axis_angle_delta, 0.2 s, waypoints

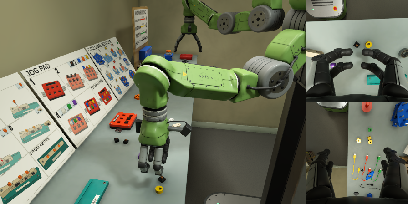R 376 -513 206, 0 0 -100, 99 12 0, 126, tips 18 -74 147, 18 74 147, -18 74 147, -18 -74 147. L 405 363 47, -1 0 -100, 6 100 0, 19, tips 19 17 131, 18 -17 130, -18 -17 130, -18 17 130. Base. Camera 313 840 445, 18 -90 -40, -98 -20 -1

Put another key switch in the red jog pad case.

right position: 0.0 0.0 0.0; index: 0.0 0.0 0.0; middle: 0.0 0.0 0.0
left position: -0.1 -0.8 -0.8; rotation: 0.00 -0.01 -1.00 19.2; gripper: 1.9; thumb: 0.0 0.0 0.0; index: 0.0 0.0 0.0; middle: 0.0 0.0 0.0; ring: 0.0 0.0 0.0
base: 0.0 0.0 0.0
